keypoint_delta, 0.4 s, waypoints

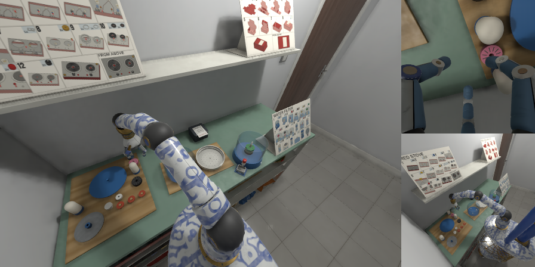R -380 648 511, 0 100 1, -94 0 34, 63, tips 0 -39 146, 34 20 147, -34 20 147. Base. Camera 1622, 0 69 73, 100 0 0

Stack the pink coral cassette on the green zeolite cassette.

R442530495495500493500499506t500500500i500500500m500500500 B500500500
